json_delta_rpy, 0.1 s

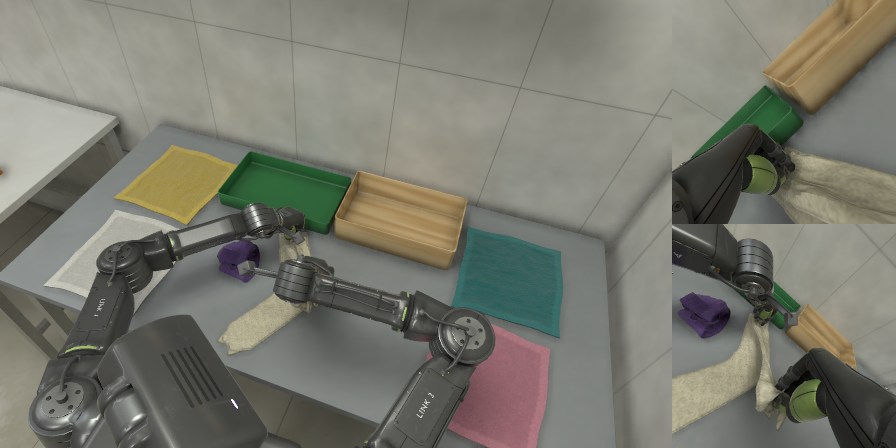R 442 -10 132, 0 1 -100, 100 6 0, 1, tips 14 36 125, 21 52 126, 3 52 126, -13 47 122, -28 49 109. L 666 110 18, 9 -2 -100, -97 21 -10, 0, tips 13 -48 121, 22 -49 125, 3 -50 125, -12 -47 122, -28 -49 109. Base. Camera -68 -221 972, 64 19 -74, 31 -95 3

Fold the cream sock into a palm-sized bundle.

{"right": {"position": {"x": -5.6, "y": 10.6, "z": -1.7}, "rotation": {"roll": 0.0, "pitch": 0.0, "yaw": -1.5}, "grip": 0.00}, "left": {"position": {"x": 0.0, "y": 0.4, "z": 0.0}, "rotation": {"roll": -0.1, "pitch": -0.1, "yaw": 0.1}}}
